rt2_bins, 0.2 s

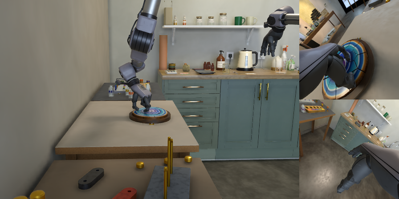R 344 -357 303, 0 0 -100, 100 0 0, 96, tips 15 -12 123, 26 105 124, 5 106 125, -16 106 122, -40 102 103. L 202 322 26, 0 -1 -100, 61 79 0, 24, tips 15 -20 109, 23 -72 110, 5 -45 63, -12 -42 56, -28 -40 52. Base. Camera -1198 334 375, 98 -4 -20, -4 -100 0

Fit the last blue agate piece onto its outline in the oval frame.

0 128 128 128 128 128 128 0 128 128 128 128 128 128 128 128 128 128 128 128 128 128 128 128 128 128 128 128 128 191 129 127 128 128 128 128 128 129 131 128 129 131 128 129 132 128 128 128
